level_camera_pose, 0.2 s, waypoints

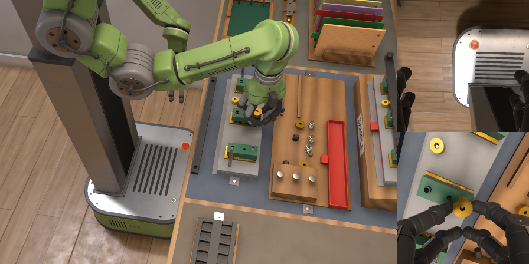R 149 799 589, 1 100 0, 96 0 27, 20, tips 18 -18 147, 18 18 147, -18 7 143, -18 -8 143. L -74 1090 954, 0 100 0, -16 0 -99, 126, tips 18 74 147, 18 -74 147, -18 -74 147, -18 74 147. Base. Camera 1692, -1 83 56, 100 1 0
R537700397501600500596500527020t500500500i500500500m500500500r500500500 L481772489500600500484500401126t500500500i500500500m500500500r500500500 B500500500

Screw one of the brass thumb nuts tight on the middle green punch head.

R535700397500600500598500482004t501508497i500488496m500499500r500501500 L481773489500600500484500401126
